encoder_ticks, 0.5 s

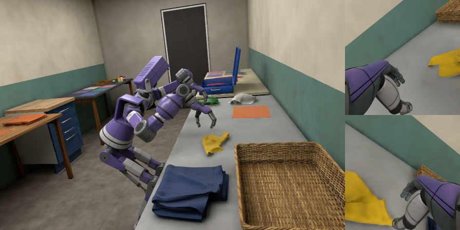R joints 105 59 -33 100 -118 99 -151, 577 -347 163, -1 0 -100, 100 -9 -1, 54, tips 15 12 124, 21 81 125, 4 81 126, -13 82 121. L joints 141 31 -73 115 73 -102 79, 507 44 193, 1 0 -100, -100 0 -1, 49, tips 15 -14 124, 21 -79 125, 4 -79 125, -12 -79 122. Torso joints 251. Base. Camera 711 -1601 608, -23 93 -28, 97 21 -12
3246,2715,1677,3184,701,3170,333,54,15,12,124,21,81,125,4,81,126,-13,82,121,3649,2404,1223,3355,2884,883,2942,49,15,-14,124,21,-79,125,4,-79,125,-12,-79,122,251,0,0,2048

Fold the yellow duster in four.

3261,2679,1656,3134,684,3151,300,49,15,16,124,21,78,125,4,80,126,-13,81,121,3621,2346,1211,3303,2848,941,2880,47,15,-15,124,21,-78,125,4,-78,125,-12,-78,122,251,0,0,2048
